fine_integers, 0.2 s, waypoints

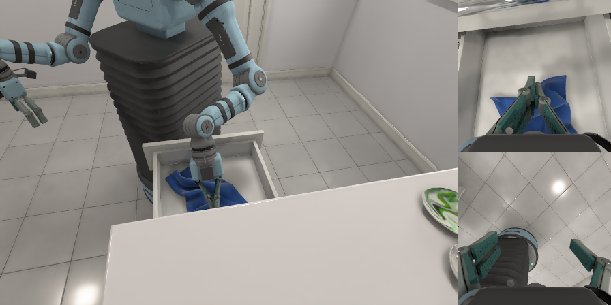R 454 -212 737, 0 0 -100, 0 -100 0, 120. L 353 481 677, 32 43 -85, 68 -72 -11, 0. Camera 631 682 1270, -59 -35 -73, -54 84 4
45443,-21200,73667,31406,-1,5,11995,35263,48071,67717,-25787,-9811,-6710,0

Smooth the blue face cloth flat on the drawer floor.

45448,-21195,73658,31412,-1,2,11999,38800,46190,67694,-26905,-8463,-7915,0
